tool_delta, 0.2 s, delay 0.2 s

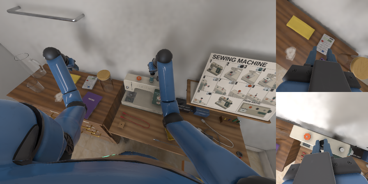R 102 507 548, -11 86 50, 97 -1 23, 15. L -471 528 595, -9 87 49, 98 0 18, 36. Base. Camera 886, 0 81 59, 100 0 0

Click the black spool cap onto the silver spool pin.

R495500510500500500485 L500500500 B500500500
